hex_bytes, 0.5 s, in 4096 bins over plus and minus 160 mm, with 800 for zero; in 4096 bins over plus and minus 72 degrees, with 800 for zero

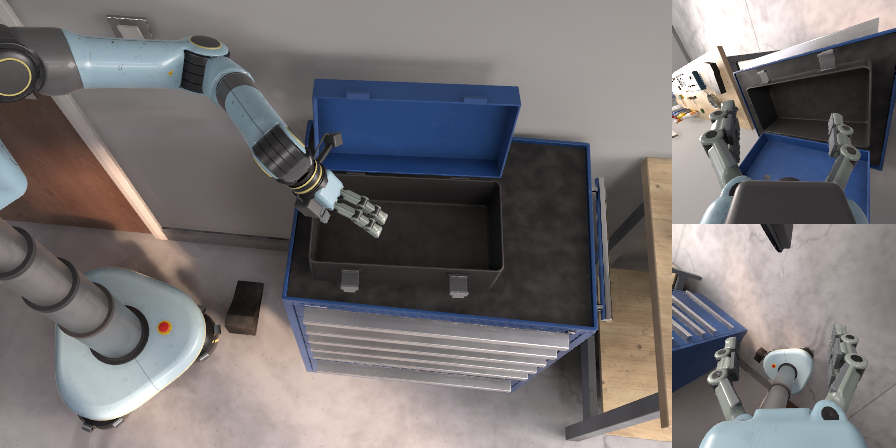R -634 1269 -33, 35 92 -19, -83 21 -51, 104. L 4 1108 474, 51 84 -18, -77 54 35, 104. Camera 2369, -2 92 39, 100 2 0

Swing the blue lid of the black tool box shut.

7FC8067FC8008008000014C35BE8387F27D049E000
